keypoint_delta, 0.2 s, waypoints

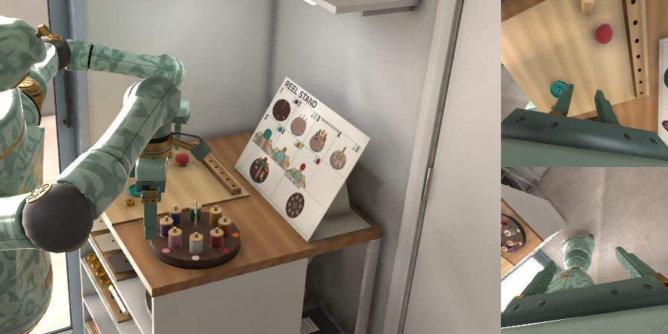R -131 720 1154, 0 100 0, 5 0 -100, 110. L -174 959 1891, 1 100 -1, 99 -1 -10, 40. Base. Camera 1086, 2 47 88, 100 -5 0

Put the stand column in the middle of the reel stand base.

R500500500 L496505551500501509499501496 B500500500
